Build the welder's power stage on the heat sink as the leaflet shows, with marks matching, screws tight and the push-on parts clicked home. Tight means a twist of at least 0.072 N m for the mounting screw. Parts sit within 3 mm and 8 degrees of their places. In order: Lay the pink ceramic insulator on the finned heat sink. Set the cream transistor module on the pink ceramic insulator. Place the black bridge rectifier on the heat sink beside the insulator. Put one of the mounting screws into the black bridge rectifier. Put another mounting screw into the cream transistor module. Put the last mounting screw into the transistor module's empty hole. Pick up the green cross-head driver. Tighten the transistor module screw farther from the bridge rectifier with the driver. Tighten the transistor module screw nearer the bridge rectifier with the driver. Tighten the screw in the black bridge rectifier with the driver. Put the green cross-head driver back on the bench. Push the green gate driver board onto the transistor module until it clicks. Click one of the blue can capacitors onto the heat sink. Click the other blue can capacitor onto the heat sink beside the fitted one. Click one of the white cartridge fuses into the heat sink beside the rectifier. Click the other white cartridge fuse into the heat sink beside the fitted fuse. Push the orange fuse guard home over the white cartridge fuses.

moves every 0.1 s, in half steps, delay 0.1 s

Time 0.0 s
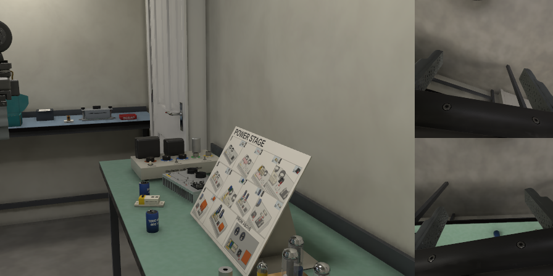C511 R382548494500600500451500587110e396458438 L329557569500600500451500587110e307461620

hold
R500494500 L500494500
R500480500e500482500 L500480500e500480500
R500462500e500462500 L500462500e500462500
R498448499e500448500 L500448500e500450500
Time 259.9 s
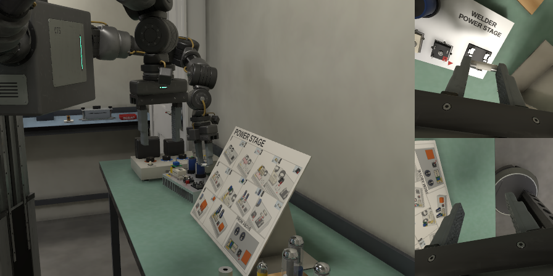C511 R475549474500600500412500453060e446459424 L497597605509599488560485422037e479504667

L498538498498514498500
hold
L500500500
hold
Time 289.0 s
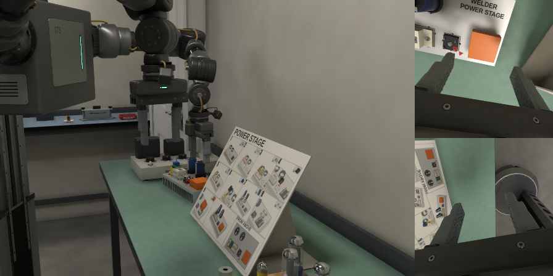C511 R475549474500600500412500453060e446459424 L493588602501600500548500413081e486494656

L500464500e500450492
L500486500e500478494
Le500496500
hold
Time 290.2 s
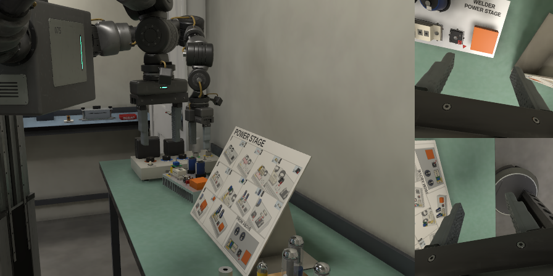C511 R475549474500600500412500453060e446459424 L493579602500600500548500413081e485484656

hold
hold
hold
hold
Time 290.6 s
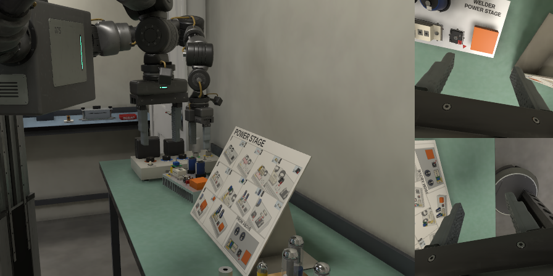C511 R475549474500600500412500453060e446459424 L493579602500600500548500413081e485484656

done
